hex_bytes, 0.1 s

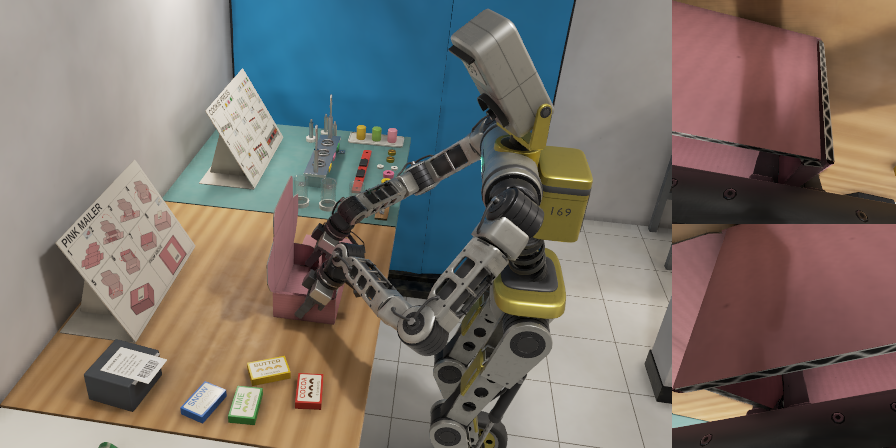R -38 1077 1555, -52 85 9, -17 0 -98, 3. L -53 1069 1326, -52 85 8, -16 -1 -99, 10. Base. Camera 1099, 2 52 85, 100 -3 0

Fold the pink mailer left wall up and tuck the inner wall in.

800800800800800800FE7800800800800800800EB8800800800
